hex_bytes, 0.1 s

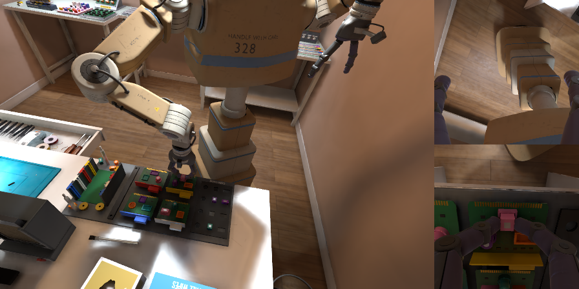R -61 646 436, 1 100 0, 99 -1 -14, 13, tips 0 -14 146, 0 15 146. L 381 251 588, 0 100 0, -93 0 -38, 126, tips 0 75 146, 0 -74 147. Base. Camera 689, 8 72 69, 99 -11 0

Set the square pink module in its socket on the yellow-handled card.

8017FE7F3800800800D338007BB80280083C802800800800800800800000800800800800800800800800800
